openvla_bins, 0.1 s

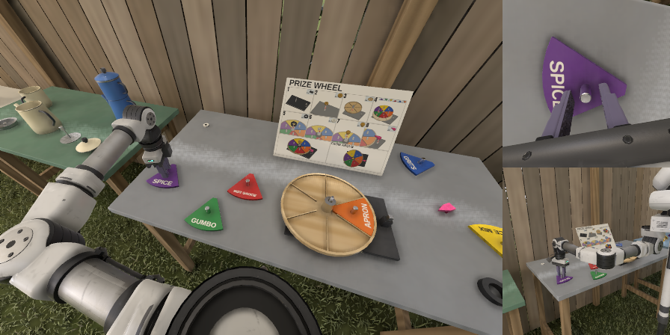R -316 10 698, 0 68 73, -10 -73 68, 35. Base. Camera 549, 0 -68 -73

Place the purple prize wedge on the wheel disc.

128 129 130 128 128 128 0 128 128 128
